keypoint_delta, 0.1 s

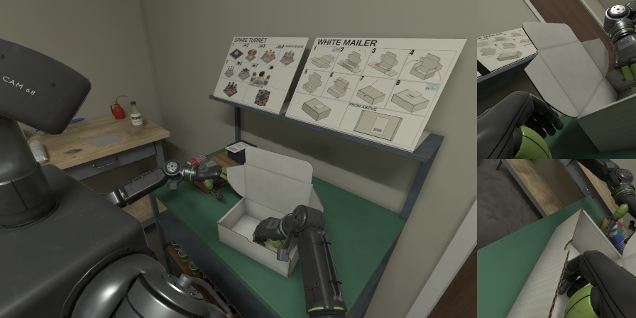R 82 604 509, 6 99 15, -83 -3 55, 51, tips 8 1 125, 20 66 124, 4 68 126, -12 69 121, -21 38 55. L -44 531 723, 68 73 -7, -72 69 6, 52, tips 15 0 124, 21 -68 125, 4 -67 125, -12 -69 122, -21 -38 54. Base. Camera 1501, -1 48 88, 100 1 0

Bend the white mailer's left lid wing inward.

R502514500497501500504502495t502504501i500502501m500500500r500500500l500500500 L499495479493506498501502494t500500500i500501501l500500500 B500500500
